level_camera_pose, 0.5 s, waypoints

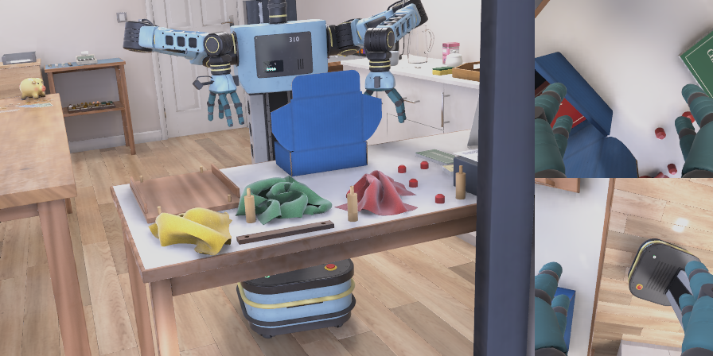R -151 350 1857, 0 100 0, -51 0 86, 112, tips 19 -66 131, 19 66 131, -19 66 131, -19 -66 131. L 302 367 1798, -1 100 0, 94 1 -35, 108, tips 19 62 131, 19 -62 131, -19 -62 131, -19 62 131. Base. Camera 491, -2 28 96, 100 7 0
R462587714500600500449500586112t500500500i500500500m500500500r500500500 L576592699499600500594501465108t500500500i500500500m500500500r500500500 B500500500

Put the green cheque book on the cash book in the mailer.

Rt500501500i500500499 L610599694500600500594500535107r500499500
